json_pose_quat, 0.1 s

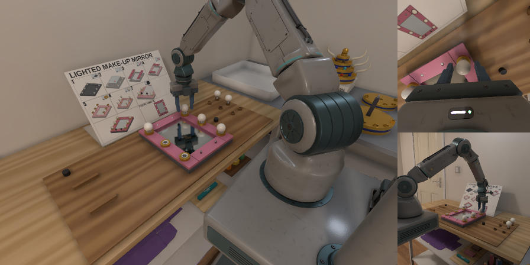R 589 -179 74, 0 0 -100, -48 -88 0, 52. Base. Camera 19 410 534, 52 -62 -59, -77 -64 0
{"arm": {"position": [0.589, -0.179, 0.074], "rotation": [0.001, -0.969, 0.246, -0.001], "gripper": 0.052}, "base": [0.000, 0.000, 0.000]}

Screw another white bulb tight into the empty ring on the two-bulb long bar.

{"arm": {"rotation": [0.001, -0.967, 0.254, -0.001]}}
